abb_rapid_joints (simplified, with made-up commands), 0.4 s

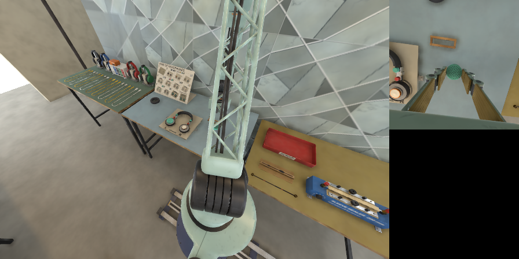R joints 69 38 133 -2 8 24, 230 -517 78, 0 -1 -100, -100 0 0, 52. Torso joints 205. Base. Camera 20 143 792, 34 -57 -75, -86 -52 0
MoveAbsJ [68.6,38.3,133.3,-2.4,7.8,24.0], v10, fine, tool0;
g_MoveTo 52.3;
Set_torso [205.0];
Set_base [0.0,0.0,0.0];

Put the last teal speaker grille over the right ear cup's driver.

MoveAbsJ [57.6,36.4,133.6,-0.1,9.9,32.6], v300, fine, tool0;
g_MoveTo 49.4;
Set_base [0.1,0.0,0.0];
